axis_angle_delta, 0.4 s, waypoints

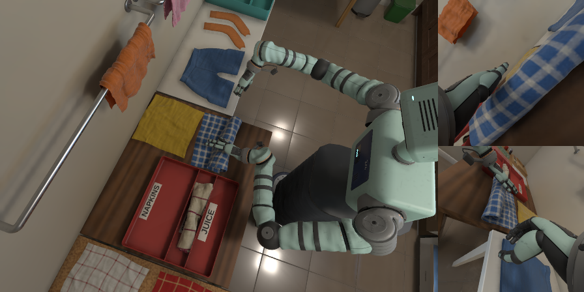R 587 -241 98, 0 0 -100, 47 88 0, 25, tips 13 20 104, 18 58 105, 3 58 105. L 587 39 21, 46 0 -89, -89 0 -46, 25, tips 47 -87 63, 22 -120 82, 3 -129 85. Base. Camera 559 425 1024, 4 -38 -92, -95 -31 8

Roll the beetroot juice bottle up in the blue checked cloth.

right position: 0.0 0.0 0.0; rotation: -0.62 -0.17 -0.76 0.2; gripper: 2.5; thumb: 0.0 0.0 0.0; index: 0.0 0.1 0.0; middle: 0.0 0.0 0.0
left position: -2.9 -0.2 0.1; gripper: 2.6; thumb: 0.0 0.0 0.1; index: 0.0 0.0 0.1
